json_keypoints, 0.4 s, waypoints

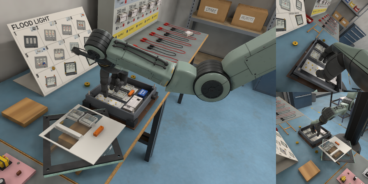R 674 133 76, 0 5 -100, 12 -99 -5, 37, tips 19 28 149, 31 84 150, 8 85 149, -13 48 80. Base. Camera 219 691 576, 42 -71 -57, -81 -58 13
{"arm": {"points": [673.2, 126.7, 195.8, 670.2, 160.8, 77.3, 677.0, 104.3, 74.6], "thumb": [19.4, 28.4, 148.7], "index": [30.6, 83.7, 149.7], "middle": [8.4, 85.0, 149.5], "ring": [-13.4, 48.4, 79.8]}, "base": [0.0, 0.0, 0.000]}

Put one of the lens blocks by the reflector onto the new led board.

{"arm": {"points": [673.7, 124.4, 228.4, 670.3, 158.2, 109.9, 677.1, 102.0, 107.2], "thumb": [19.3, 28.5, 148.7], "index": [30.6, 83.6, 149.9], "middle": [8.4, 84.2, 149.6], "ring": [-13.4, 48.4, 79.5]}, "base": [-0.1, 0.0, 0.000]}
